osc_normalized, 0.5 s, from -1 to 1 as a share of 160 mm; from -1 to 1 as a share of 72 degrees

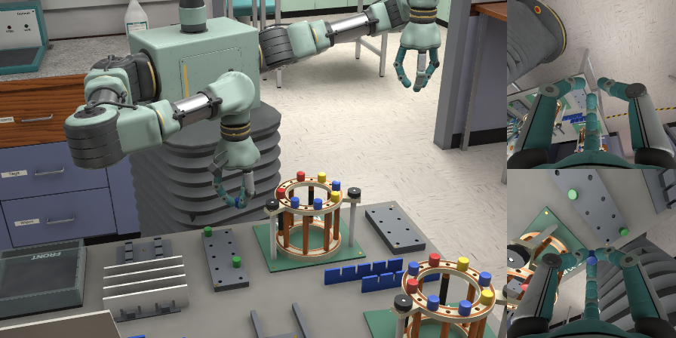R 362 -88 117, 0 -1 -100, -100 -3 0, 12, tips 0 -13 146, 12 7 146, -13 8 146. L 361 418 269, 0 0 -100, 14 99 0, 22, tips 0 19 147, 16 -10 146, -16 -9 147. Base. Camera 1258 -588 730, -76 46 -47, 53 85 -3

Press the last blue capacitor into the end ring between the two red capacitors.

[0.133, 0.472, 0.240, 0.002, 0.004, 0.250, 1.00, 0.000, 0.000, 0.000, 0.000, 0.000, 0.000, 0.000, 0.000, 0.000, 0.000, 0.000, 0.000, 0.000, 0.000, 0.000, 0.69, 0.000, 0.000, 0.000, 0.000, 0.000, 0.000, 0.000, 0.000, 0.000, 0.000, 0.000, 0.000]
